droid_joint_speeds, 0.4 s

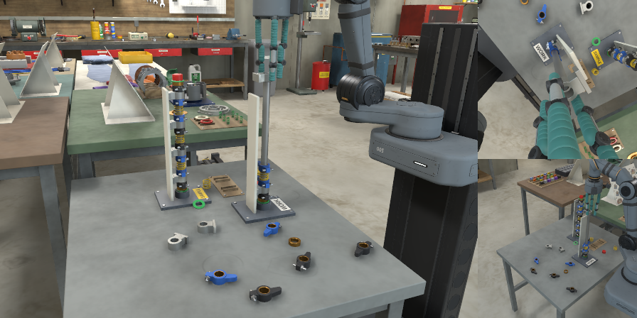R joints 50 -42 6 73 -45 127 -145, 444 -160 387, -1 0 -100, 100 4 -1, 38. Torso joints 665. Base. Camera 1031 709 529, -47 -82 -34, -87 49 1

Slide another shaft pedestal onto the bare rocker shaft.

[0.21, -0.30, 0.00, 0.46, 0.39, -0.70, 0.48, 0.75, -0.002, 0.000, 0.000, 0.000]
